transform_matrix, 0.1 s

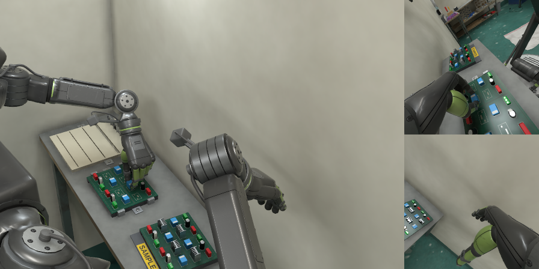R 411 -269 309, 0 0 -100, 100 0 0, 96, tips 15 -12 123, 21 106 124, 4 106 125, -13 107 122, -28 104 102. L 474 181 39, -14 3 -99, 13 99 1, 6, tips 16 -32 124, 16 -60 125, 7 -45 63, -10 -43 56, -22 -41 51. Base. Camera -88 -646 940, 57 57 -59, 73 -68 6
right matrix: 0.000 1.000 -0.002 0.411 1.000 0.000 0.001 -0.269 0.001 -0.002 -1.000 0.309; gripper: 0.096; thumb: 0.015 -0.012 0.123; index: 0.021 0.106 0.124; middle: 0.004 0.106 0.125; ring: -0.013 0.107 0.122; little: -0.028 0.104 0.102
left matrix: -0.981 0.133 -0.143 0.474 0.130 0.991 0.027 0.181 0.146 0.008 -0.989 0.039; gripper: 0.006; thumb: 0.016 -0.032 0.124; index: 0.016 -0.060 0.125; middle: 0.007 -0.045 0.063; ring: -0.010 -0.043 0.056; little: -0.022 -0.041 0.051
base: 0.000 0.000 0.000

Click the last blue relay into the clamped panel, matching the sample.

right matrix: 0.000 1.000 -0.002 0.411 1.000 0.000 0.002 -0.269 0.002 -0.002 -1.000 0.309
left matrix: -0.981 0.133 -0.143 0.474 0.130 0.991 0.027 0.180 0.146 0.008 -0.989 0.037; gripper: 0.000; thumb: 0.018 -0.048 0.119; index: 0.019 -0.044 0.119; middle: 0.007 -0.045 0.062; ring: -0.011 -0.042 0.056; little: -0.021 -0.041 0.052
